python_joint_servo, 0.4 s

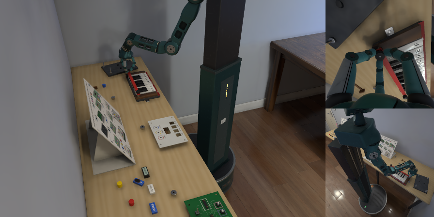R joints -32 18 85 -16 -66 -156, 487 221 67, 0 -1 -100, -99 -16 0, 22, tips 0 -19 153, 17 10 153, -16 9 152. Torso joints 756. Base. Camera -978 1177 954, 62 -53 -58, -67 -74 -3
arm.servo_j([-0.557, 0.305, 1.485, -0.279, -1.152, -2.714])
arm.gripper.move(0.022)
arm.move_thumb(0.000, -0.019, 0.153)
arm.move_index(0.017, 0.010, 0.153)
arm.move_middle(-0.016, 0.009, 0.152)
torso.move(0.756)
base.move(0.000, 0.000, 0.000)

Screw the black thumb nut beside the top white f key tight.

arm.servo_j([-0.576, 0.320, 1.461, -0.376, -1.194, -2.550])
arm.gripper.move(0.003)
arm.move_thumb(0.000, 0.008, 0.136)
arm.move_index(-0.014, -0.009, 0.128)
arm.move_middle(0.013, -0.007, 0.130)
